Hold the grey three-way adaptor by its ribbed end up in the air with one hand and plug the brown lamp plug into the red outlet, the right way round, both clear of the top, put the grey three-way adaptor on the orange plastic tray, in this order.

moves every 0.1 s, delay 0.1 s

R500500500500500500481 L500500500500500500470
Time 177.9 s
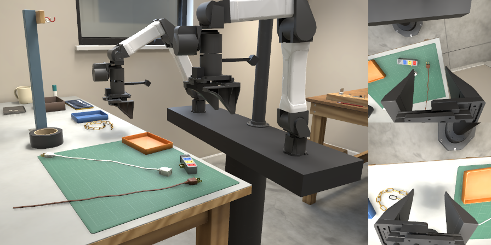C515 R441581573500600499545500411075 L526548459500600500545500411075

R502500497499499500500
R506500492499497500500 L500500500500500501500
R512499484497492500500 L499501500499500502500
R519497475495487500500 L498502500498501503500
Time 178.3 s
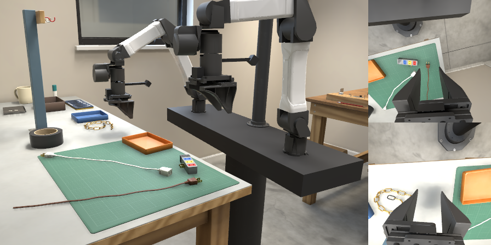C515 R443582570501600498549498413056 L526548459498600500545501411045

R523495467493484501500 L498502499498501505500
R527494462492482501500 L497503499497501506500
R529494460491481500500 L497504499496501508500
R530495460491481500500 L496505498496502509500
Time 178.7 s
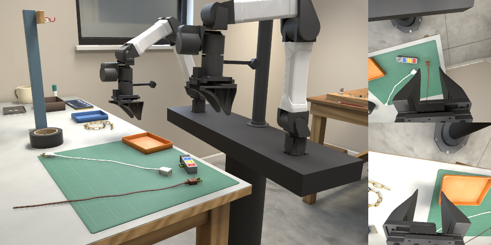C515 R454580555502599488568490428056 L525550459491600496544501410045

R531496459492481501500 L495505498495502509500
R532496458492481501500 L494505498495502509500
R532496458491481502500 L495505498495502510500
R532495458490481503500 L496506498495501510500
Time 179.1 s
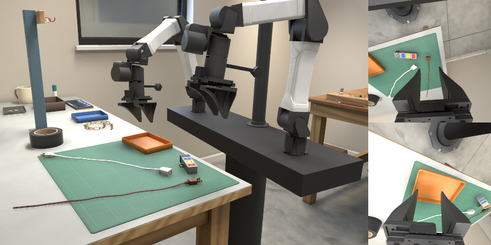C515 R466579539505597478585484449056 L523552458478597491542501409045

R531495458490481504500 L496506498495501509500
R532495459490481504500 L496505498495502509500
R532495459490481504500 L496504498495501508500
R530496459490481504500 L497504499496501507500
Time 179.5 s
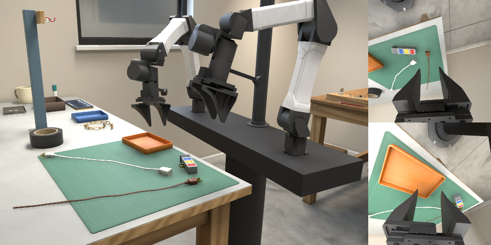C515 R479578523508594467595483475056 L521554458467593485540500408045

R529498457490481505500 L498503499497501505500
R530503457490482505500 L499503499498501504500
R532507458491482506500 L499502500498501503500
R532511459491482506500 L499502500498501503500
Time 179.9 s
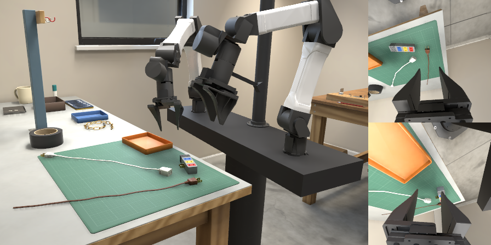C515 R490578506510590457599489501056 L520555458461591483539500408045

R529511462491484506500
R524510467492486506500 L500501500
R517507474494489504500 L500501500499500501500
R512505481495492503500
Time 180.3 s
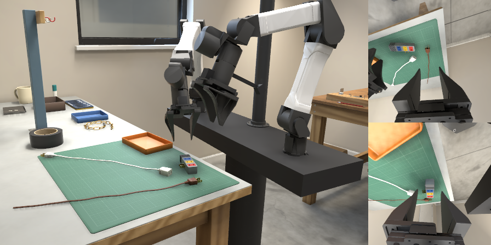C515 R500582494513586450598497521056 L520556458460590483539500408045

R507503488 L499500500499500501500
R504502492498497501500 L499499500
R503503494499498501500
hold
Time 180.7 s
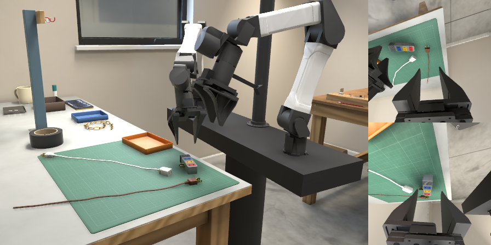C515 R502583490514584448597500525056 L520556458459590482539499408045

L500499500499500501500
hold
hold
hold
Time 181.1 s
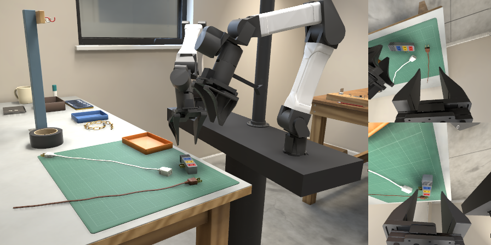C515 R502583490514585448597500525056 L520556458459589482539499408045

R500504493499499500500
R499509489499498500500
R501516486500497499500
R500522486500497498500
R500525489
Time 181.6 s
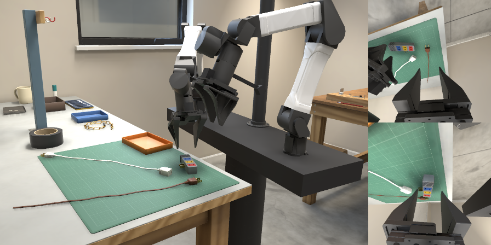C515 R501587487515584449596499527056 L520556458459589482539499408045

R499524495
R499518498
R500513500
R500511501
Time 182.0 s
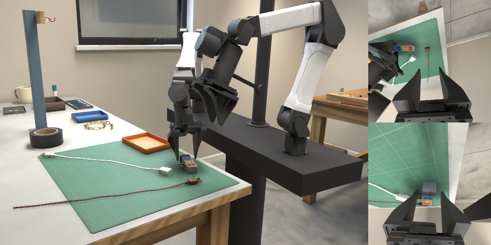C515 R502594485516584448596498528056 L520556458459589482539499408045

R498510502
hold
hold
R500504502502499499460
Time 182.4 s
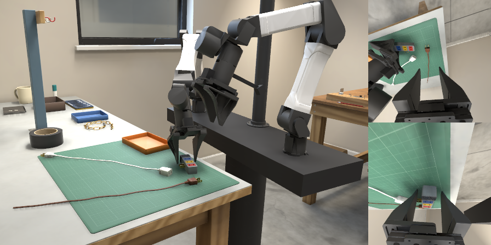C515 R501596484516584448596499528056 L520556458459589482539499408045

R500505502502499499460
R501505502501500500460
R502504502501500500490
R500505503501500499490
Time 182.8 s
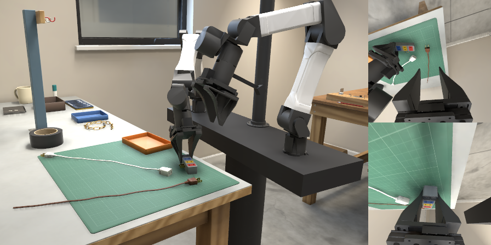C515 R501596484517584448596498528029 L520556458459589482539499408045

R500505503501500499490
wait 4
R501498502 L496505498
R500490503 L491511495
R498474506 L484522490500500500500
R497459508499498499500 L477532484
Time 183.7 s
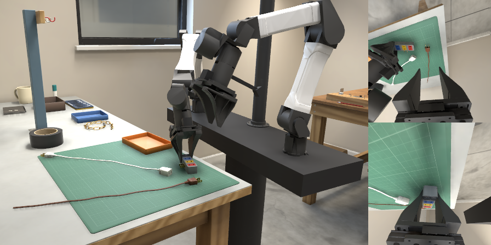C515 R501595486517585450596497528029 L518558456458589482539499408045

R492456507494493498500 L474542482501500500500
R488462508489487496500 L473546484501500500500
R485469515488484494500 L478546488
R485474521489483493500 L484540492
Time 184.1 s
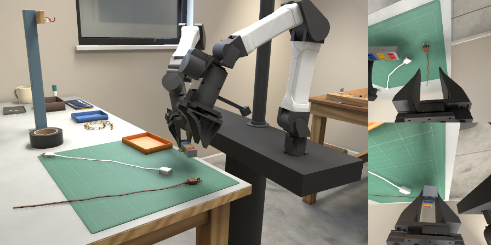C515 R498582491527580447592495539029 L507574450458589482539500408045

R485476524490482493500 L492530495501500499500
R485475524489482493500 L496520496
R484474524488483494500 L498513497
R484474524486485494500 L499509499
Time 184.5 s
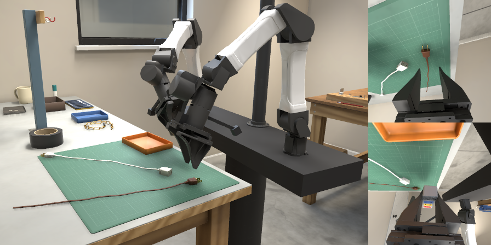C515 R491574500547570446579494561029 L503584448458589483539501408045

R483474523486485494500
R483474522486485495500 L501504500
R485476519487487496500
R487481516488489496500
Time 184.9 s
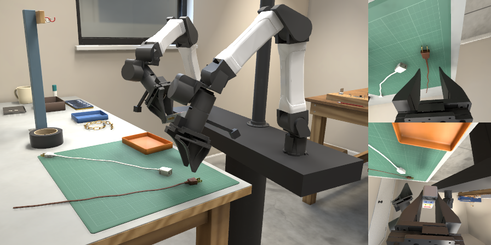C515 R485565510562557447565500576029 L502585447458589482539500408045

R491488510492493496500
R494492505495496497500
R497495502496497498500
R498495500
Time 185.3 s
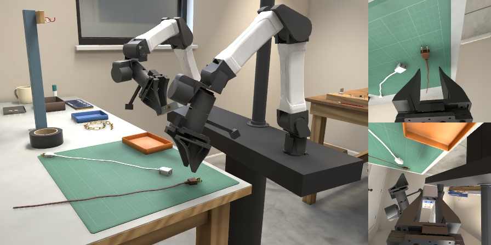C515 R481562515569550448557505582029 L502585447458589482539500408045

hold
hold
R499497499
hold
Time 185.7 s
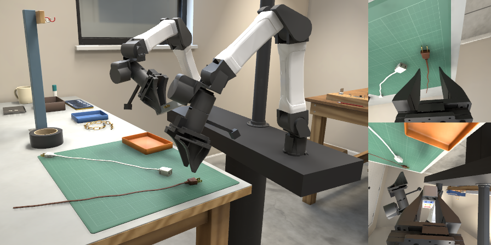C515 R481561515570550449556506582029 L502585447458589482539500408045

hold
hold
L502508503502501501500
L502513504504502502500
L502520505504502501500
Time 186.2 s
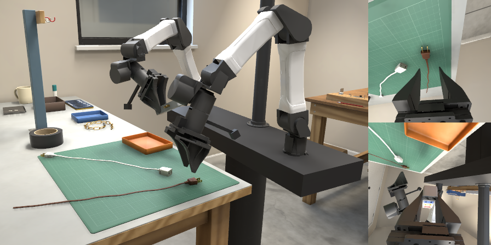C515 R481561515570550449556506582029 L503587448457589484539502408045

L500523504503502501500
L500521502502501501500
L501515501
L500510500
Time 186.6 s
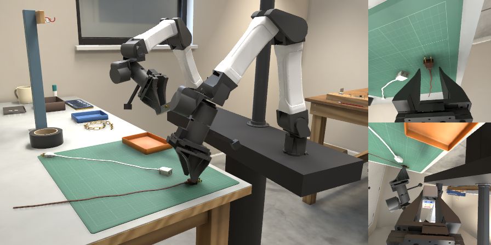C515 R481561515570550449556506582029 L503594449455589488537506407045

L501508500
hold
hold
hold
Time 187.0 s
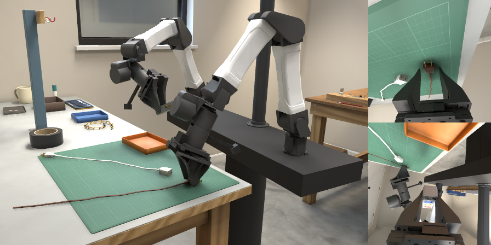C515 R481561515570550449556506582029 L503596449455588488537506407045

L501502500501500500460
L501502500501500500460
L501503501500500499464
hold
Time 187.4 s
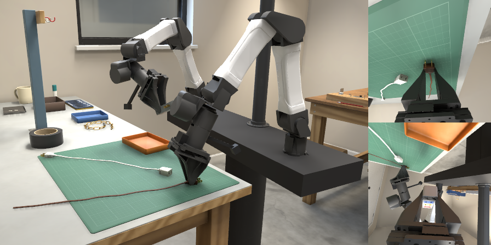C515 R481561515570550449556506582029 L502596449455588488537506407021

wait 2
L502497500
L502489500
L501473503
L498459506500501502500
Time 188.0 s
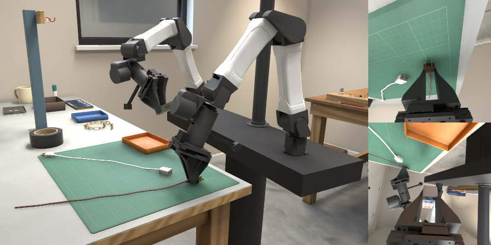C515 R481561515570550449556506582029 L504592450457589489537506407021

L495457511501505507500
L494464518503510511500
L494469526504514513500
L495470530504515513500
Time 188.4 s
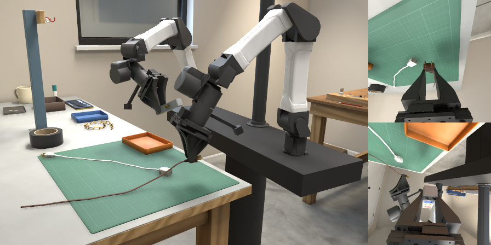C515 R481561515570550449556506582029 L501577456445583498525514404021

L496471532504515513500
L495470532505515514500
L495471533505515514500
L495471534504514514500
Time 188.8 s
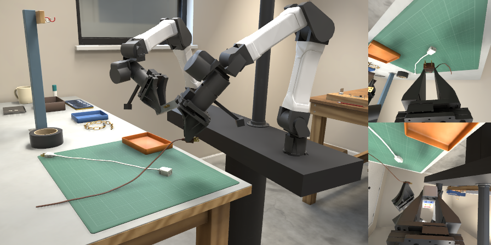C515 R481561515570550449556506582029 L500566469432572515502523403021

L496469534503514515500
L497468533503514515500
L497469531502512516500
L497470533502512517500
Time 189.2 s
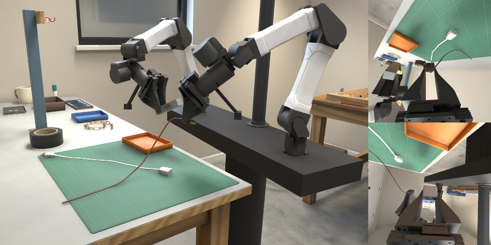C515 R481561515570550449556506582029 L498554482423556531480525405021

L496470533501511518500
L495469533501511518500
L496469532501511518500
L498469531501511518500
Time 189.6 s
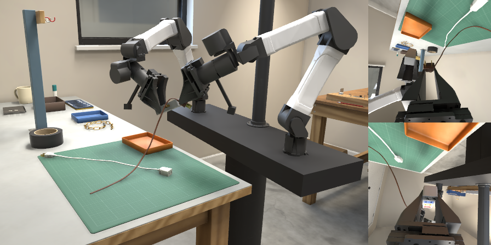C515 R481561515570550449556506582029 L497542495418537544461519410021

L498471531502511518500
L495474531502510518500
L490482530501510519500
L487492526500509518500
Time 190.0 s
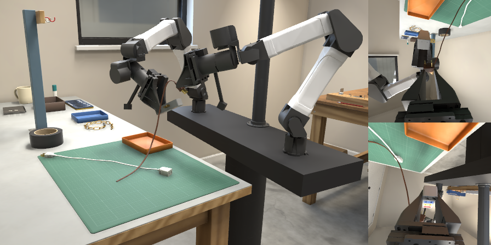C515 R481561515570550449556506582029 L494533507418515556445509417021

L485503520500507516500
L485510515500505513500
L489510511500504509500
L493506507500503506500
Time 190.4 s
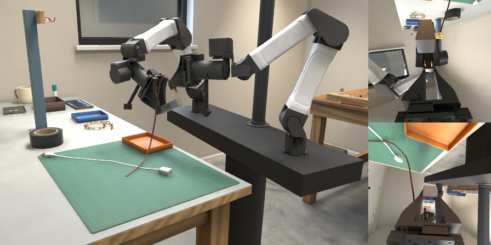C515 R481561515570550449556506582029 L489535513421502561439499421021

L496502505500502504500
L498503503500501502500
L500503502500501501500
L500502502
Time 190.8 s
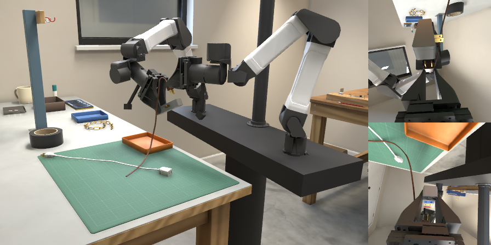C515 R481561515570550449556506582029 L487536514422498562438497422021

hold
hold
L500501501500501501500
hold
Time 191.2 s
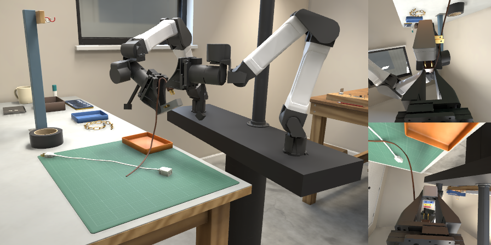C515 R481561515570550449556506582029 L487536514422498562438497422021

hold
hold
L502501500501500501500
L503502499501501503500
L504503500502501504500
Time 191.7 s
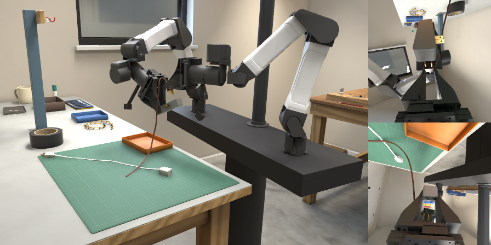C515 R481561515570550449556506582029 L488536514422496562438497422021

L503503498503501505500
L503503497504501505500
L503503497504501505500
L504503498504500505500
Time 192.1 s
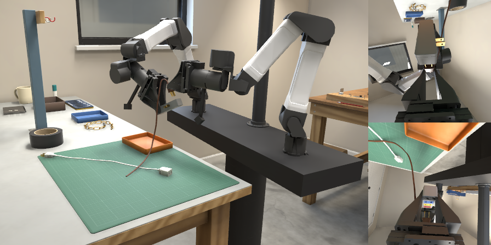C515 R481561515570550449556506582029 L489538513423489563437496422021

L504502497503500505500
L503502497503501504500
L502501498502501503500
L501502499502500502500
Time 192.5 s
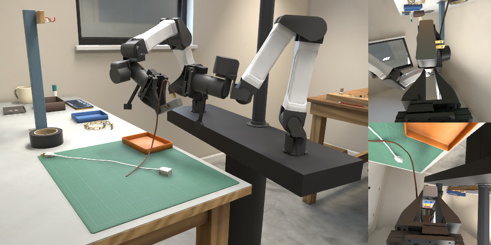C515 R481561515570550449556506582029 L490539512424482563437495423021

hold
L501502500
hold
hold
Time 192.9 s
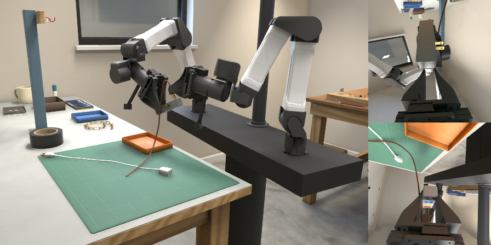C515 R481561515570550449556506582029 L490539512425481563437495423021

L501500499
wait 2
L500499500
hold
L501501498
L502504498
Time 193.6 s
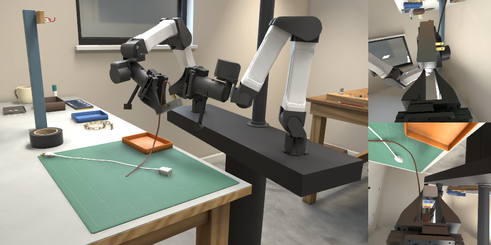C515 R481561515570550449556506582029 L491539512424481563437496423021

L502505500500500499500
L502505501
L502504502
L502504502
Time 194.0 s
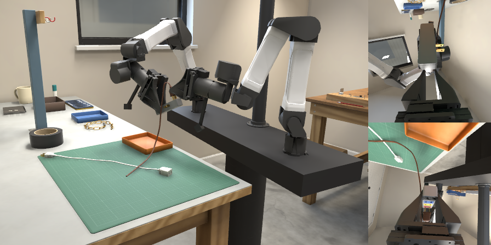C515 R481561515570550449556506582029 L491541512424481562437496422021

L503503504500501499500
hold
L501504503
L500504500500501498500
L499503498
